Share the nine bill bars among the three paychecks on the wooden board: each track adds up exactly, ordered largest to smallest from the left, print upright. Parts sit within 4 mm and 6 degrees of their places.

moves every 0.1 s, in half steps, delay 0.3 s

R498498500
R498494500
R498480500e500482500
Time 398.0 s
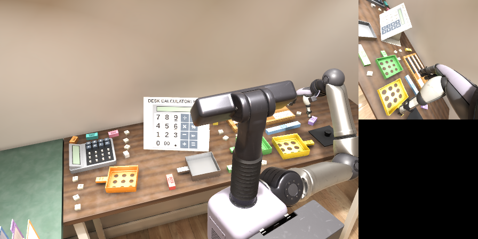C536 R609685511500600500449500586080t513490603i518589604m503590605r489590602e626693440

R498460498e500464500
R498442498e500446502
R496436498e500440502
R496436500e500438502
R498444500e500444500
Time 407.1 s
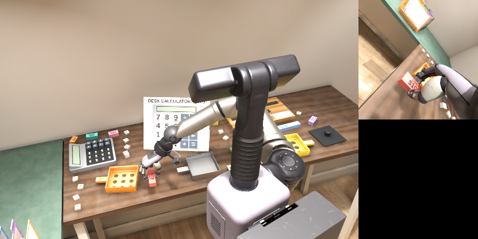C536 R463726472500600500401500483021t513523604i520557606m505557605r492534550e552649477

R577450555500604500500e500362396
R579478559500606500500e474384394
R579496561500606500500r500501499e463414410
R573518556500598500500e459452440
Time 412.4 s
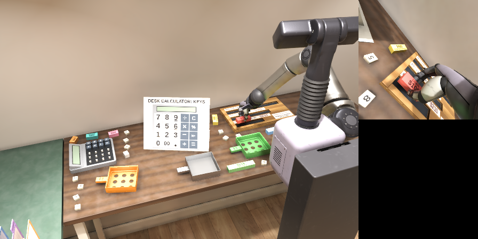C536 R567734569500600500471500596021t513523604i520557606m505557605r492536546e616633519

R500522496500496506500
R500522498
R498522498
R498520498
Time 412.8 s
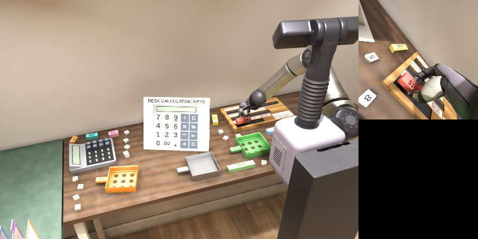C536 R567736568498600500470500596021t513523604i520557606m505557605r492536546e617635520

R496516496
R494512496
hold
hold
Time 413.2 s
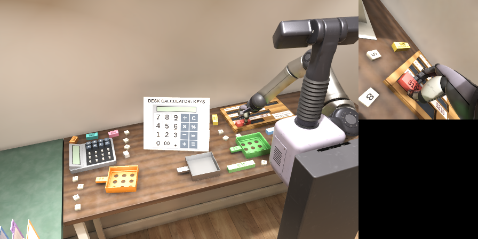C536 R567739568497600500470499595021t513522604i520557606m505557605r492536546e619639522

R496500498
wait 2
Rt501508498i500495498m499496499
R498498498t500503500i500498500m500499500
Rt500499500i500501500m500501500
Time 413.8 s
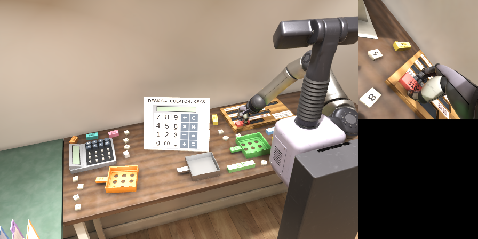C536 R567740568497600500470499595023t513521605i520557606m505557605r492536546e618640522

R498492498t500498500i500503500m501502500
R498468498t500497500i500504500m500504500
R498434498t500496500i500504500m500504500e492442471
R494390494500498500500t500495500i500506500m500505500r500499504e485406449
R489356487498494500500i500504500m500504500r500498506e476382424
R473336476500484500500r500498507e481380411
R454338463500474500500e507402422
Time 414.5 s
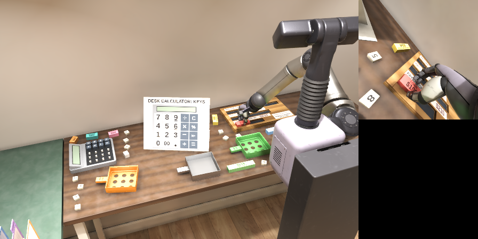C536 R567735568497600500470499595030t512518605i520561606m505561605r492536547e617633519

R423368441500454500500r500500503
R398408420500436498500
R395448406500418498500
R408476402500406498500r500500501
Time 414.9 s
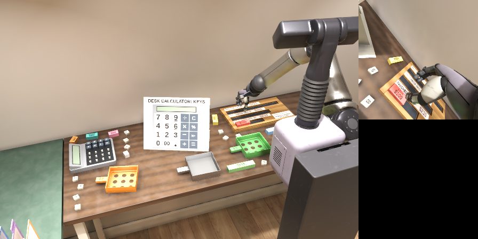C536 R562710565497600499461499592036t512515604i520564605m505564605r492534554e617616507

R433490404500398500500
R459496409500394500500
R483498417500394502500
R499498422500394502500e575616558
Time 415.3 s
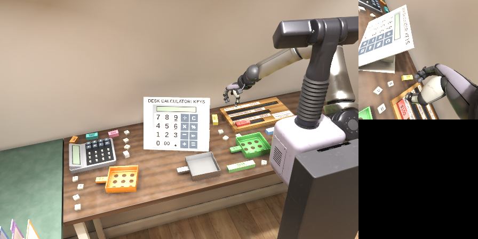C536 R548702553499600498431500572037t512515604i520564605m505564605r492534555e621617509

R510498426500394502500e559614548
R516500429500394502500
R520500429500394502500
R522500427500394502500
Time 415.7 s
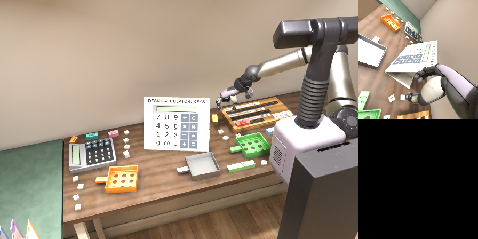C536 R543702539500600498403501523037t512515604i520564605m505564605r492534556e633631518

R522500427500392500500
R522500427500392500500
R520500427500392500500e465536514
R520500427500394502500e455534513
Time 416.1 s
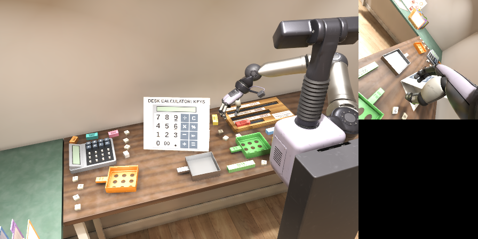C536 R546701526501600499408500460037t512515604i520564605m505564605r492534556e637647524

R520500427500394502500
R520504427500396502500
R520524427500396500500
R520552429500398500500
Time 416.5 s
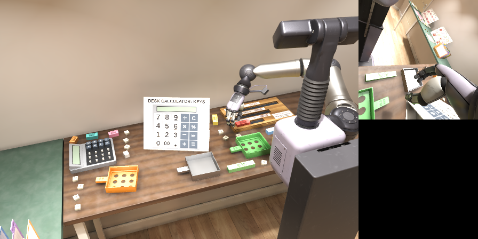C536 R549701516501600500440500420037t512515604i520564605m505564605r492534556e633651525

R518592439500414500500e440546504
R513624455500434500500e446562503
R508634470500458500500e460572504
R505626482500476500500
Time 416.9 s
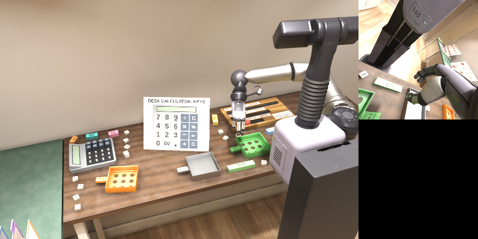C536 R553706504500600500500500400037t512515604i520564605m505564605r492534556e621656527

R503600490
R502576494
R500544496500498500500
R500522498
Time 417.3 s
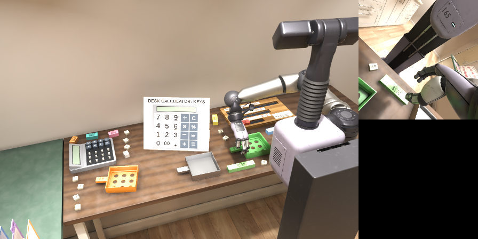C536 R554726499500600500524500403037t512515604i520564605m505564605r492534556e616666527

hold
hold
hold
hold
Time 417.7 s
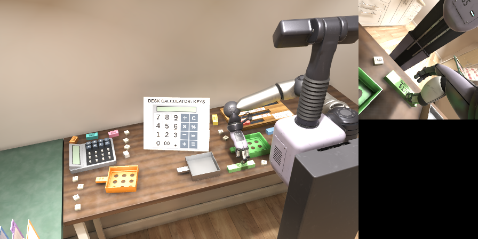C536 R554734499500600500525500403037t512515604i520564605m505564605r492534556e615669527

R500524498
R500548498
R500558498502498500500
R500550498t500504500i500495500m500496500
R500534498t500505500m500495500
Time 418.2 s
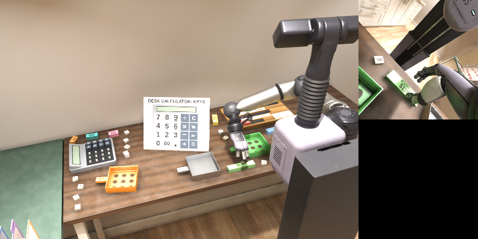C536 R554735499500600500525500403037t512515604i520564605m505564605r492534556e615669527

R500522498t500505500i500494500m500495500
R500512498500500500500t500504500i500494500m500495500
Rt500504500i500494500m500495500
Rt500504500i500494500m500495500
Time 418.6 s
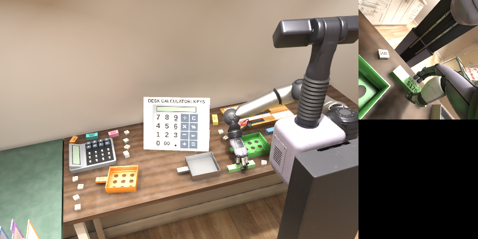C536 R554743499500600500526500403031t512517605i520561606m505561605r492534556e613673526

R498500498t500499500i500499500m500497500
Rt501505499i500497499m500499499
Rt501510497i499495498m500497498r500500498
R498494500t501514497i499494498m500496498
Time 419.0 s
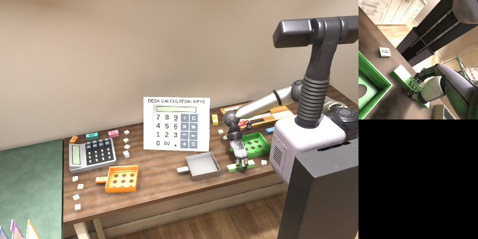C536 R554744499500600500526500403023t513520605i520555606m505556605r492534555e613674526

R500470498t501512497r500500497e508492502
R500438500500504500500i499493498m499495498
R503402516500520500500r500500498
R506382536500540500500r500500498
R510400561500564500500e578454507
R516434577500584500500t501512497m500495499r500500498
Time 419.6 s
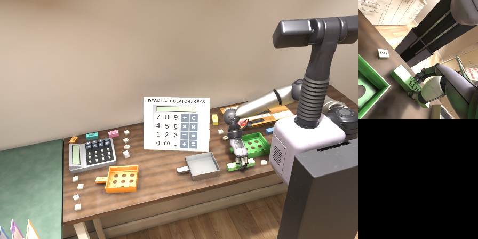C536 R554741499500600500525500403021t513521604i520555605m505556605r492534553e614672526

R517468589500594500500
R516486595500600500500r500500498
R514496595500602500500
R514498595500602500500
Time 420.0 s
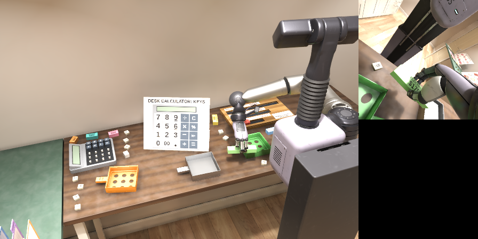C536 R556726507500600500497500400021t513521604i520555605m505556605r492534551e625664528

R516498595500602500500r500501499e571496484
R516498595500602500500
R516498595500602500500
R516498595500602500500
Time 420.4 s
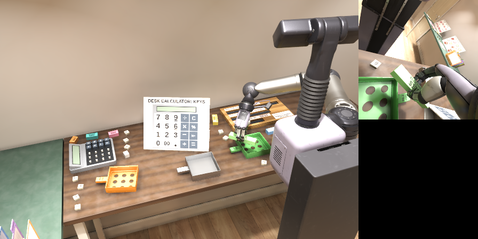C536 R559724524500600500439500421021t512521604i520555605m505556605r492534549e641662525

R514498595500602500500r500501499
R514498595502602502500
R514498595502602502500e509456490
R514496595502602502500e498450492
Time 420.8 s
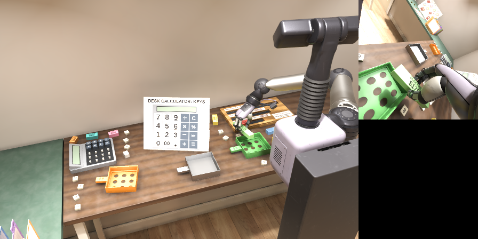C536 R562724539501600500406501466021t512521604i520555605m505556605r492535548e648659523

R514496595502602500500
R514496595502602500500
R514496595502602500500e444436501
R514496595502600500500e438454504
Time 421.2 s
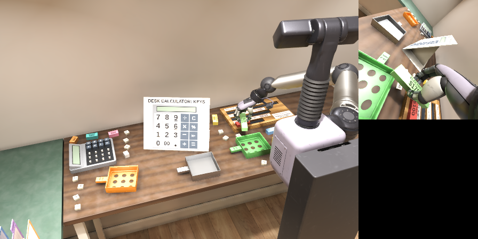C536 R564724554500600499402500521021t512521604i520555605m505556605r492536547e649652522

R514500595502600500500e439478508
R515506591502596500500
R511524579502584500500
R508542563502568500500
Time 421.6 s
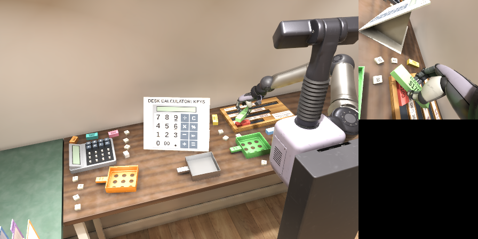C536 R567724569500600499428501569021t512521604i520555605m505556605r492536547e640644522

R504552540502544498500
R501550520502524498500
R500534506
R500518500
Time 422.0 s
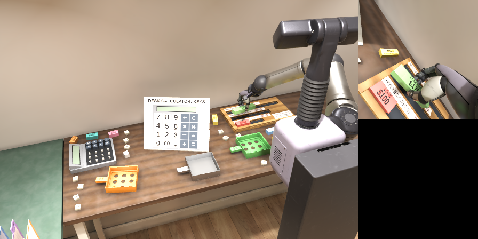C536 R569727581499600499461501592021t512521604i520555605m505556605r492536547e633645524

hold
hold
hold
hold
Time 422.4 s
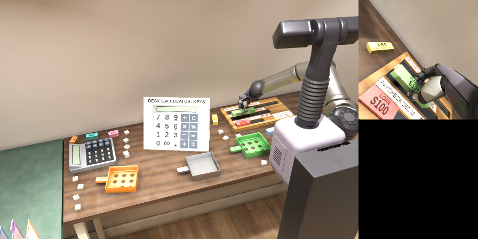C536 R569734584500600499471501596021t512521604i520555605m505556605r492536547e629649525

R496506498500498502500
R496514498
R496520498500496502500
R498522498
R498522498
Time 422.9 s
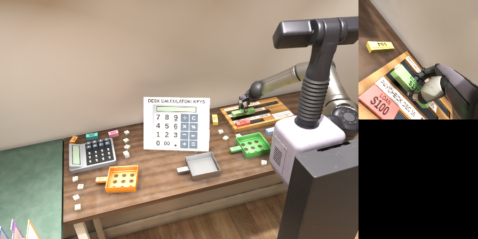C536 R569735584500600500471500596021t512521604i520555605m505556605r492536547e629650526

R498520498
R496516496
R494510496
R494506496
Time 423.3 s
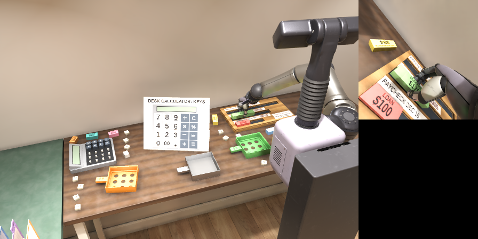C536 R569739584499600499469500595021t512521604i520555605m505556605r492536547e628652526

hold
hold
hold
Rt500506499i500497499m500497499
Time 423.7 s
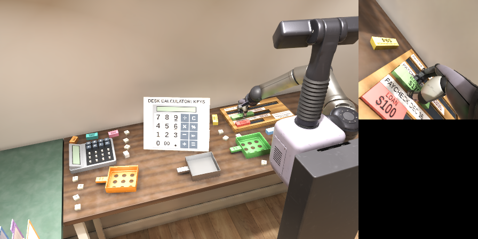C536 R568741584499600500470500595021t513521604i520555605m505555605r492536547e627653526

R498498498t501500500i500499500m500499500
Rt500498500i500502500m500502500
R498492498t500497500i500503500m500503500
R498468498t500497500i500504500m500505500
R504440498500506500500t500494500i500507500m500507500r500499502e523468491
R528414496500526500500t500496500r500499504
R557406491500548500500r500498505
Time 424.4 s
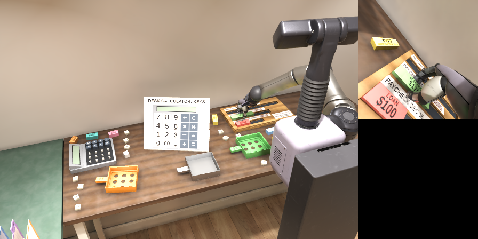C536 R568740584499600499469500595027t513518604i520558605m505558605r492536547e627653526

R585424489500572500500r500499505
R603454486500588498500r500499504
R611478486500596498500r500500503
R615492487500600498500e525488491
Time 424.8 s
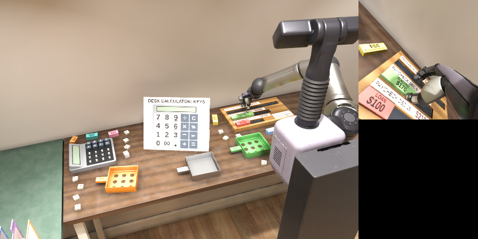C536 R573728583499600500484500599037t512514604i520564605m505564605r492534551e631647525

R617496487500602498500e522496493
R619498485500602498500e522502495
R617498485500602498500e520504497
R617498485500602498500e520508499
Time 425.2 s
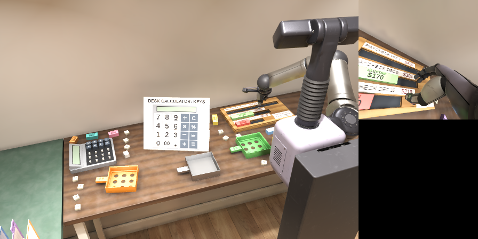C536 R591724581499600500535500594037t512514604i520564605m505564605r492534555e636641522

R617500485500602498500e520512499
R617500487500602498500e522516499
R617500487498602498500e522518499
R615498487498602498500e524522499
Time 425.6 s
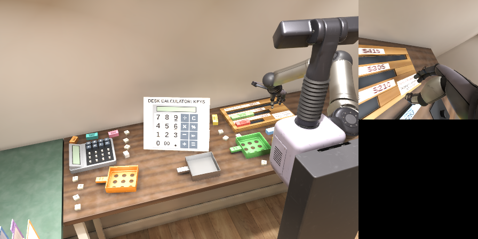C536 R612724579499600501583500556037t512514604i520564605m505564605r492534555e641642521

R615498485498600498500
R615498485500600498500
R613502485500598500500
R607510486500594500500
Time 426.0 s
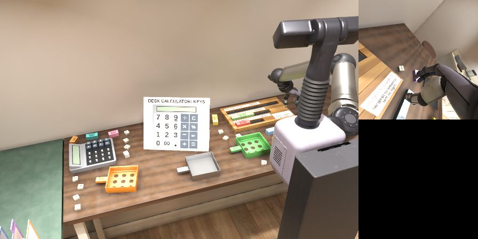C536 R630724577500600500600500503037t512514604i520564605m505564605r492534555e645645521

R593526487500580500500
R575542490498564498500e506554508
R547550493500542498500e504554508
R524546495e498542508
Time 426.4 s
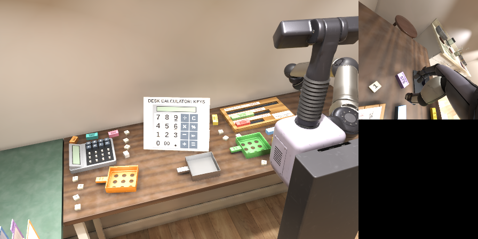C536 R648726575500600500588500453037t512514604i520564605m505564605r492534555e648650521

R508532496
R502516498500502500500
hold
hold
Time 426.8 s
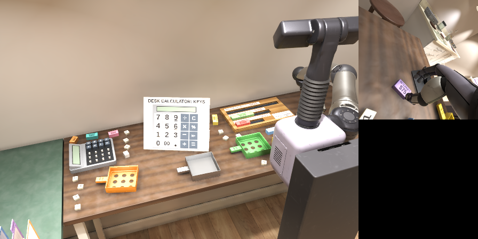C536 R654733575500600500578500438037t512514604i520564605m505564605r492534555e648656522

R498498498
hold
hold
hold
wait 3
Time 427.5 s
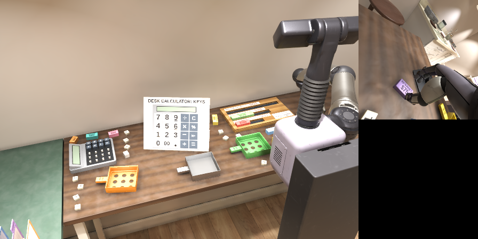C536 R654734575500600500578500438037t512514604i520564605m505564605r492534555e648658523

R498522496
R498546496
R498556496
R498548498502500500500t500504500i500495500m500496500
R498532498t500505500m500495500
R498520496t500505500i500495500m500495500
R498510496t500505500i500494500m500495500
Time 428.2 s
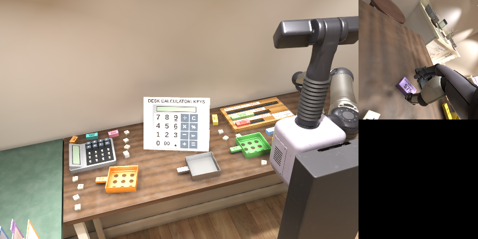C536 R654739574500600499578500438037t512514604i520564605m505564605r492534555e647661524

Rt500504500i500494500m500495500
Rt500504500i500494500m500495500
Rt500501500i500498500m500499500
Rt500506499i499497499m500499499
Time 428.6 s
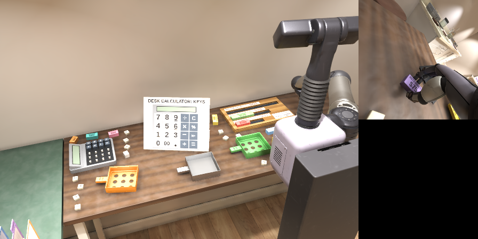C536 R654744574500600500578500438025t513520605i520557606m505558605r492534555e645663524

Rt501510497i499496498m500497498r500500498
Rt501513497i499494498m500495498
Rr500500497
R498482498i499493498m500495498
R498452498r500500498
R490416499500490500500r500500498
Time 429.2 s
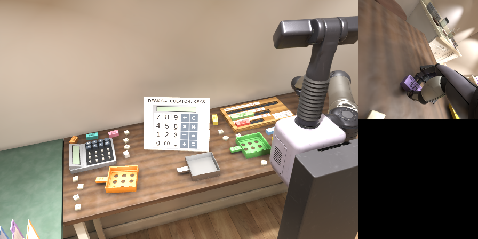C536 R654744574500600500578500438021t513521604i520555605m505556605r492534553e645663524

R472386502500470500500e525424481
R451388507500446500500m500495499r500500498e519424481
R433418512500424500500e509434482
R419452515500410498500r500500498e497452490
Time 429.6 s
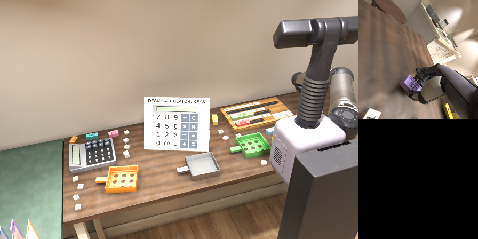C536 R653734575500600500581500442021t513521604i520555605m505556605r492534551e648656523

R413478519500402498500
R409490519500400500500
R409496519500400500500r500501499
R409498519500400500500e492478496
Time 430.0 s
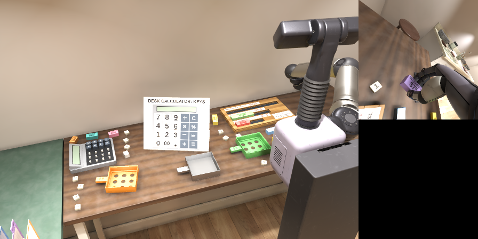C536 R641724577500600500598500482021t513521604i520555605m505556605r492534549e648647520

R409498519500398500500e498484496
R409496519500398500500e502486494
R409498519500398502500r499501499e504490494
R409498517500398502500e504494496
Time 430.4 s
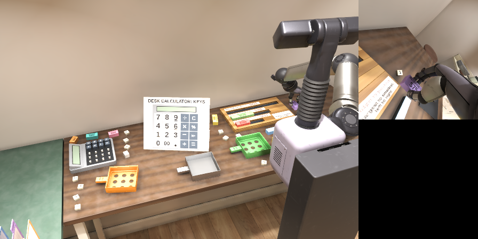C536 R629724580500600500595500530021t513521604i520555605m505556605r492535548e647644520

R409498517500398500500e506496496
R411496519502398500500
R411496519502400500500
R411500519502400502500
